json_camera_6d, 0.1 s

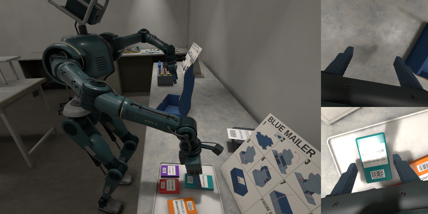R 133 247 612, 26 86 44, -12 48 -87, 70. L 109 -193 1225, 24 87 43, -17 48 -86, 80. Base. Camera 551, -4 -88 -47
{"right": {"position": [0.133, 0.247, 0.612], "rotation": [0.959, -0.169, -0.230, -0.125, 0.477, -0.870], "gripper": 0.070}, "left": {"position": [0.109, -0.193, 1.225], "rotation": [0.955, -0.138, -0.263, -0.168, 0.476, -0.863], "gripper": 0.080}, "base": [0.000, 0.000, 0.000]}

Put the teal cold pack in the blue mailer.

{"right": {"position": [0.134, 0.258, 0.619], "rotation": [0.957, -0.173, -0.232, -0.126, 0.473, -0.872], "gripper": 0.070}, "left": {"position": [0.108, -0.193, 1.225], "rotation": [0.955, -0.138, -0.263, -0.168, 0.476, -0.863], "gripper": 0.080}, "base": [0.000, 0.000, 0.000]}
